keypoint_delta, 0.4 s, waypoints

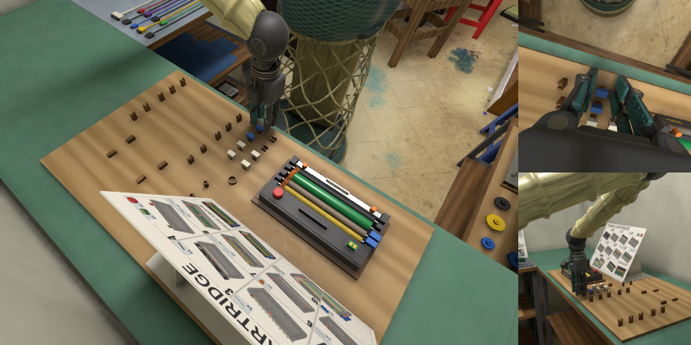R 20 534 497, 0 100 0, 77 0 -63, 32. Camera 585, 1 85 52, 100 -1 0

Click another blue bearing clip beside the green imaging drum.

R500505500499501499499500499
